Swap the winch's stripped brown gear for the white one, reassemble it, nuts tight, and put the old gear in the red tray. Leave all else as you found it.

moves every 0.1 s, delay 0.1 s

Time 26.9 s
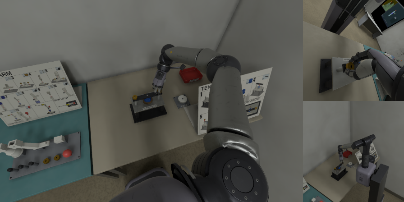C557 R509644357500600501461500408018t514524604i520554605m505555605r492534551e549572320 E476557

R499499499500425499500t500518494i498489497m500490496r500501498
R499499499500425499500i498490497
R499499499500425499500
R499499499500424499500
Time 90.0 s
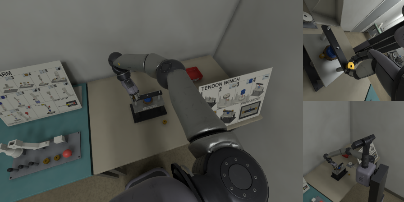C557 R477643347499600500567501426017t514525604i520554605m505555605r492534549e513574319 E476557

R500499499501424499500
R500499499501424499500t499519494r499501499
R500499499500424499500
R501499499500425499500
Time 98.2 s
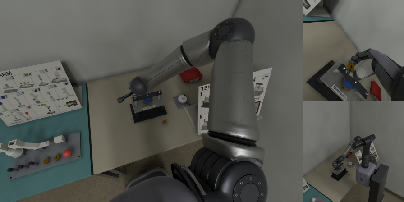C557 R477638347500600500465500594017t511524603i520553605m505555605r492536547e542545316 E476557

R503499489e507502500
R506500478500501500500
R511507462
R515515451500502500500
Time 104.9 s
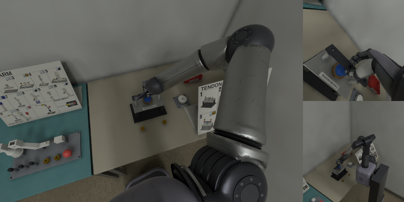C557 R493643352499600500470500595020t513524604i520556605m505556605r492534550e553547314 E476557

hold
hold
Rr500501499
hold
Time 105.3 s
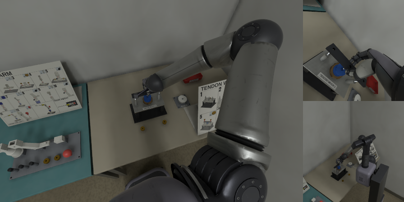C557 R493639352499600500470500595020t513524604i519556605m505556605r492534548e553544313 E476557

hold
R502499491
R505500480t501511497r500501499
R510504465e519505495
R514511454e522513496
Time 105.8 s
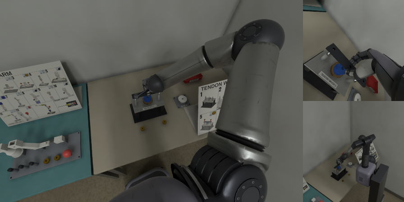C557 R494639350500600500470500595020t513524604i519556605m505556605r492535548e554544312 E476557

R515523449e520522501
R515533448e514530505
R514541450e507536509
R514545452e502542510
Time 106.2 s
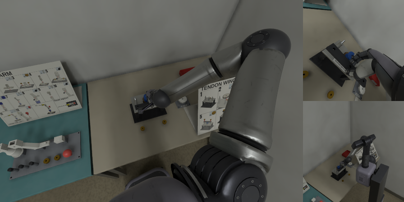C557 R498646335500600500470500595020t513524604i519556605m505556605r492536547e560550313 E476557

R513548454
R513551456
R512552458
R511552461
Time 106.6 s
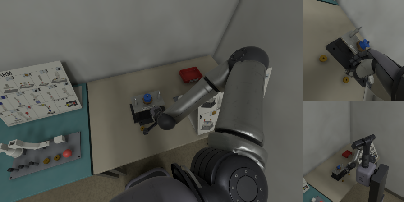C557 R503661321500600500470500595020t513524604i519556605m505556605r492536547e560563316 E476557

R509548467
R507542475
R504533485
R501524492
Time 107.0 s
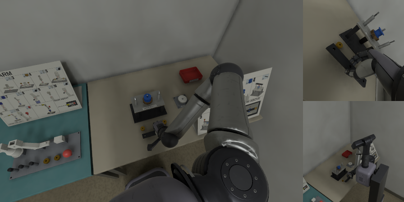C557 R506677310500600500470500595020t513524604i519556605m505556605r492536547e555578319 E476557

R500515497
Re500507499
hold
hold
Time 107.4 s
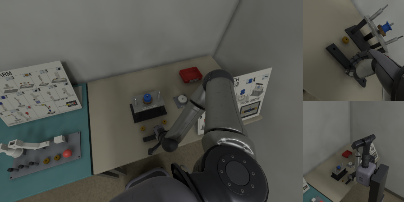C557 R507683308499600500470500595020t513524604i519556605m505556605r492536547e552584319 E476557

hold
hold
R499499500500502500500t500505499i500497500m500497500
R499499500500504500500t499500500i500499500m500499500
R499499500500505500500t500498500i500501500m500501500
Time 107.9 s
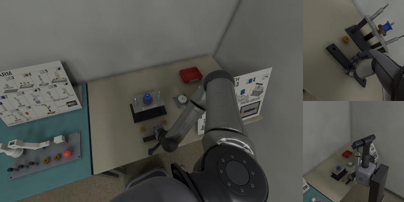C557 R507683308500600500470500595020t513524604i519556605m505556605r492536547e553584318 E476557

R499498500500505500500t500497500i500503500m500503500
R499490499500501500500t500497500i500505500m500504500
R499479501500499499500t500492500i500509500m500508500r500499502
R497466508500501499500t500484500i500516500m500515500r500499504
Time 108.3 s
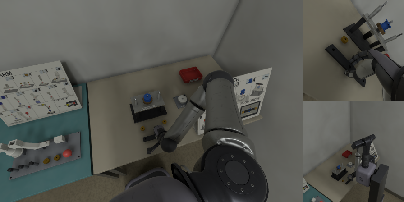C557 R507683308499600500475500597026t512520605i520559605m505559605r492536547e553584318 E476557

R494457517500506500500t500485500i500513500m500514500r500498506
R491450528500514500500r500499505e514464496
R488447535500520500500i500503500r500499504e511464496
R486445541500525500500r500500503e506466496
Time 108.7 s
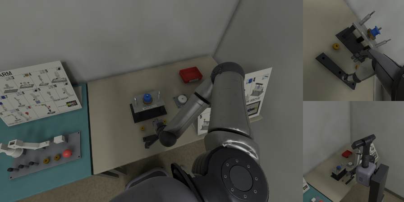C557 R506673311500600500477500597053t512506605i520573605m505572605r492534552e556574318 E476557

R485445543500527500500m500501500e501467497
R484446545500528500500
R484448547500528499500
R484453550500529499500
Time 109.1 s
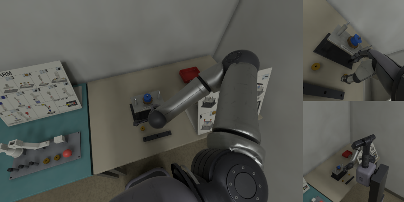C557 R501653326499600500508500600058t512504605i520575605m505575605r492534555e558564317 E476557

R483459552500529500500
R482479552500527500500
R483500549500524500500
R488522535500517500500e469520511
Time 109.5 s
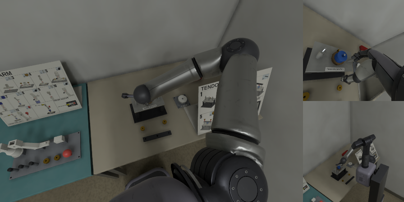C557 R496640343500600500539500592059t512504605i520575605m505575605r492534555e551557318 E476557

R493535519
R497535506
R499529500
R500517499
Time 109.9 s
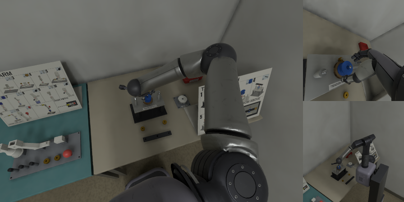C557 R493649352500600499552501585059t512504605i520575605m505575605r492534555e543563321 E476557

hold
hold
hold
hold
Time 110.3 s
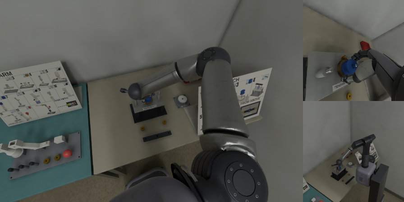C557 R493654352500600500552500585059t512504605i520575605m505575605r492534555e542566321 E476557

Rt501503500i500496500m500496500
Rt501511500i500488500m500488500
Ri500488500m500488500
Rt500511500i500488500m500488500
Rt500510500i500488500m500488500
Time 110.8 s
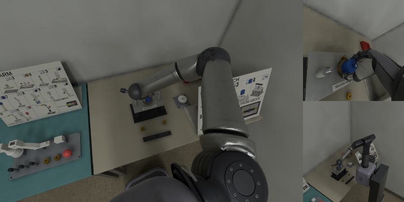C557 R493654352500600500552500585039t513513605i520564605m505564605r492534555e542566321 E476557

Rt500510500i500495500m500495500
Rt500506500i500494500m500494500
Rt500502499i500498499m500499499
Rt500506498i499495499m500496498r500500498
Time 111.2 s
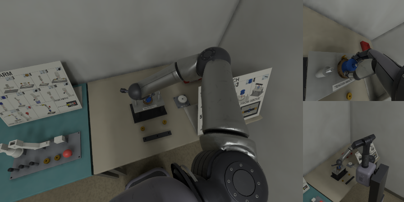C557 R493654352500600500552500585027t513518605i520558606m505558606r492534555e542566321 E476557

R499500499t501511497i499494498m500495497
R499499499m500495498r500500497
R499494499t501512498i499493499m500494499
R499489499r500500498
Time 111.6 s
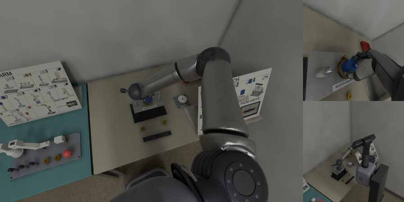C557 R493654352500600500552500585026t513518604i520557605m505557605r492534553e542566321 E476557

R499483499r500500498
R499478499
R499473498i499493498r500500498
R500470498
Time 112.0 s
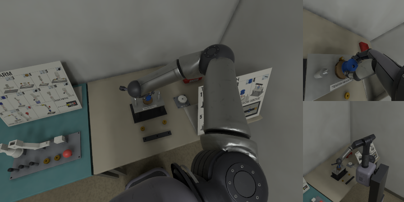C557 R493650352500600500552500585026t513518604i520557606m505556606r492534551e543563321 E476557

R500472498r500500498
R500477499
R499485499
Rm500495498r500501499
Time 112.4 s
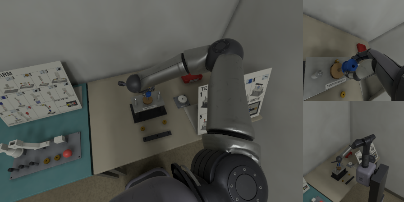C557 R493640352500600500552500585025t513518604i520557606m505556606r492534549e545559320 E476557

hold
hold
hold
R503499490r500501499
R506500478
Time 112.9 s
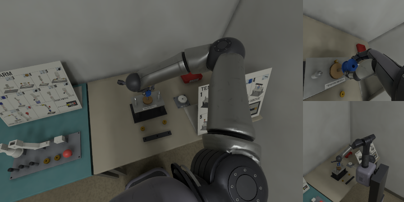C557 R493639352500600500552500585025t513518604i520557606m505556606r492535548e546558319 E476557

R511507462
R514515451e511508499
R516528445
R515538446
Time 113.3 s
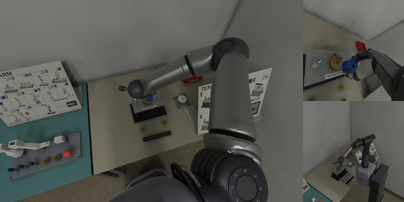C557 R496641343500600500552500585025t513518604i520557606m505556606r492536547e548558319 E476557

R513548452500500499500
R511556460
R508563473501500498500
R504566484502500498500e474545505
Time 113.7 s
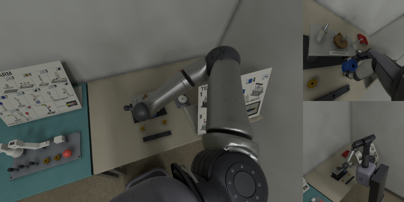C557 R501655327500600500552499585025t513518604i520557606m505556606r492536547e546566321 E476557

R502562493502500498500e476544502
R500554497e480540499
R500541499501500499500
R499529499
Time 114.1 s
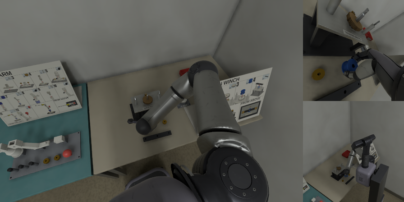C557 R502673324502600502552497585025t513518604i520557606m505556606r492536547e538579322 E476557

R500516499
hold
hold
hold
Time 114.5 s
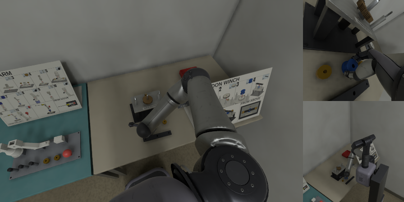C557 R502682324503600502552496585025t513518604i520557606m505556606r492536547e535585321 E476557

R499500499500501500500t501509499i499495499m500496499
R499500499500503500500t500503500i500498500m500499500
R499500499500504500500t500499500i500501500m500501500
R499498500500505500500t500498500i500502500m500502500
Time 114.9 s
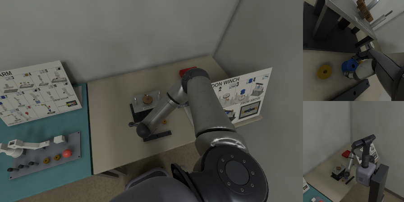C557 R502682324503600503554496584027t513518605i520557606m505557606r492536547e535585321 E476557

R500490500499502501500t500497500i500503500m500503500
R500480500499498502500t500496500i500504500m500504500
R500465500498496503500t500489500i500513500m500513500r500499504
R500453499498495502500t500482499i500520499m500520499r500498505
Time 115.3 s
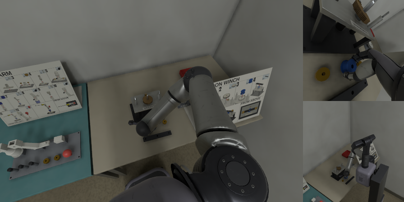C557 R502679324502600502555498584034t512514605i520561606m505561606r492536547e536583321 E476557

R499442501t500483499i500519499m500519499r500498506e525460499
R497436504t500490499r500499505e526458497
R494435514t500496500e523461494
R490439525500500500500i500501500m500502500
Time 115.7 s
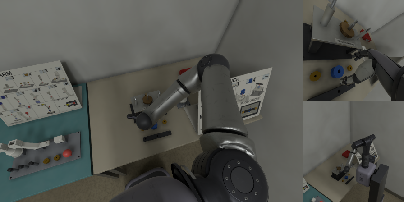C557 R502661325500600500552500585071t512497604i520581605m505581605r492533554e543571322 E476557

R487444536
R485449544r500500501
R483460551
R481475555
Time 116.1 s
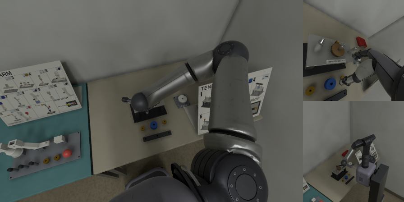C557 R498643336500600500552500585073t512496604i520582605m505582605r492533555e549560319 E476557

R484500547
R488523534
R493539519
R497543508e484528507
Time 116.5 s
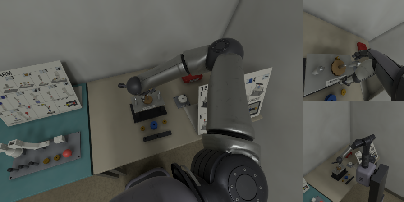C557 R494644351500600499552500585073t512496604i520582605m505582605r492533556e545558320 E476557

R498537502
R499529499
R499517498
hold
